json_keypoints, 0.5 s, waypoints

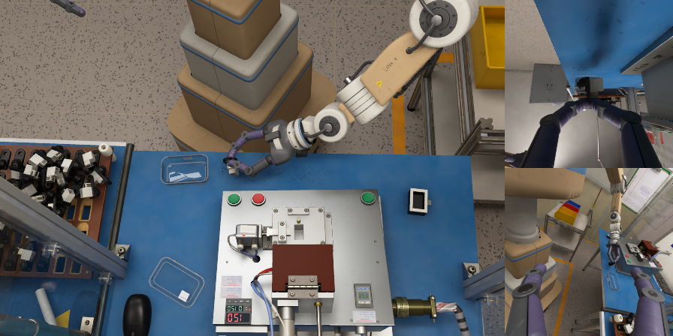R 324 -86 278, -31 85 -43, 78 49 40, 126, tips 0 -74 146, 0 74 147. L 403 289 68, 56 -67 -49, 77 64 -1, 0, tips 0 9 145, 0 -7 145. Camera 690 625 1063, -27 -27 -92, -56 83 -8
{"right": {"points": [362.1, -187.2, 329.6, 267.7, -121.7, 248.8, 381.0, -49.8, 306.7], "thumb": [0.0, -74.4, 146.1], "index": [0.0, 73.6, 146.7]}, "left": {"points": [335.8, 369.8, 126.5, 410.3, 295.6, 67.8, 395.0, 282.8, 68.0], "thumb": [0.0, 8.8, 144.9], "index": [0.0, -7.2, 144.8]}}

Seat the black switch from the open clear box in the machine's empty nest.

{"right": {"points": [362.5, -187.5, 329.4, 268.1, -121.9, 248.5, 381.3, -50.1, 306.6]}, "left": {"points": [325.4, 380.8, 96.0, 401.7, 305.3, 41.5, 386.4, 292.5, 41.5], "thumb": [0.0, -1.1, 140.1], "index": [0.0, 7.4, 137.7]}}
